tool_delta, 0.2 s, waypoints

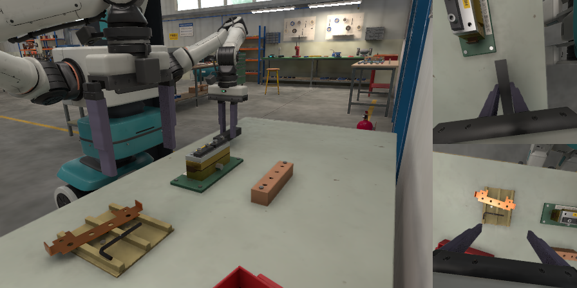R -133 171 457, 0 100 0, 54 0 84, 128. L 33 288 948, 0 100 1, -85 -1 52, 28. Base. Camera 1137, -1 33 95, 100 3 0

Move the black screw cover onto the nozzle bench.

R500500500 L500500523500500500494 B500500500
